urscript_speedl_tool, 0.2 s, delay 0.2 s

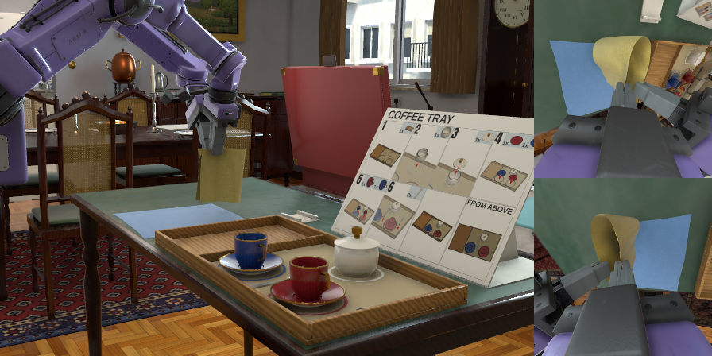R -120 179 1459, -14 95 27, 43 31 -85, 2. L -139 180 1497, 25 85 -47, 38 -53 -75, 2. Base. Camera 342, 0 17 99, 100 0 0

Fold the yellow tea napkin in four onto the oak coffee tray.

speedl(in_tool([0.000, 0.000, 0.000, 0.00, 0.00, 0.00]), a=5) # right
rq_move(243) # right
speedl(in_tool([-0.001, -0.003, 0.000, 0.00, 0.00, 0.00]), a=5) # left
rq_move(243) # left
set_base([-0.005, 0.000, -0.35])
